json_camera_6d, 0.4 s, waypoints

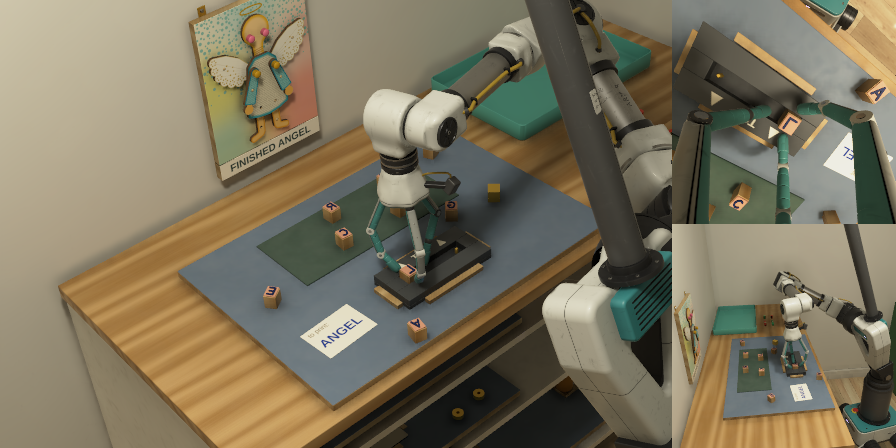R 129 73 1880, 14 82 56, -72 47 -51, 41, tips 0 -26 199, 24 12 199, -24 12 199. Base. Camera 1279, -9 -78 -62
{"arm": {"position": [0.129, 0.073, 1.880], "rotation": [0.680, 0.336, -0.652, -0.721, 0.472, -0.508], "gripper": 0.041, "thumb": [0.000, -0.026, 0.199], "index": [0.024, 0.012, 0.199], "middle": [-0.024, 0.012, 0.199]}, "base": [0.000, 0.000, 0.000]}

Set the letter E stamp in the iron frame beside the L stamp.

{"arm": {"position": [0.108, 0.055, 1.862], "rotation": [0.679, 0.330, -0.656, -0.720, 0.471, -0.509], "gripper": 0.043, "thumb": [0.000, -0.027, 0.199], "index": [0.025, 0.014, 0.199], "middle": [-0.024, 0.013, 0.199]}, "base": [0.000, 0.000, 0.000]}
